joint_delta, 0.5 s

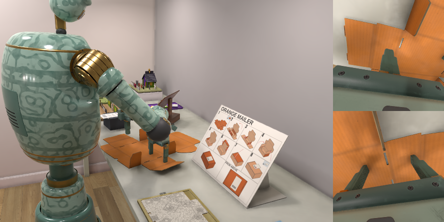R joints 42 24 -64 87 76 -104 88, 424 -128 815, 1 0 -100, -3 -100 0, 100. L joints 48 30 -67 94 85 -103 88, 428 132 858, 0 -8 -100, -1 -100 8, 0. Torso joints 406. Base. Camera -445 -1137 1456, 64 71 -30, 75 -67 3

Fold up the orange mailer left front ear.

R493496499485486521481499 L449633513536471546410500
